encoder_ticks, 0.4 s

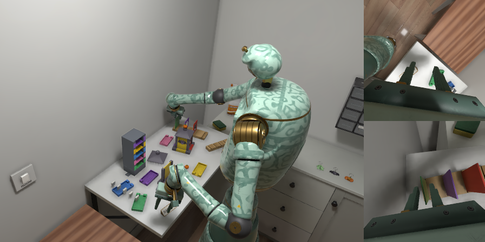R joints 51 24 -50 50 57 -110 146, 541 -395 97, -1 -50 -87, -100 4 -1, 26. L joints -15 37 0 129 63 -115 -13, 305 356 121, 24 11 -96, 92 29 26, 45. Torso joints 499. Base. Camera -2 1086 1082, 27 -79 -54, -93 -37 7
2630,2320,1481,2614,2692,800,3713,26,1873,2469,2045,3512,2767,741,1902,45,499,0,0,2048

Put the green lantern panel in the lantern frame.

2630,2316,1478,2603,2685,814,3707,26,1873,2469,2045,3512,2767,741,1902,45,499,0,0,2048
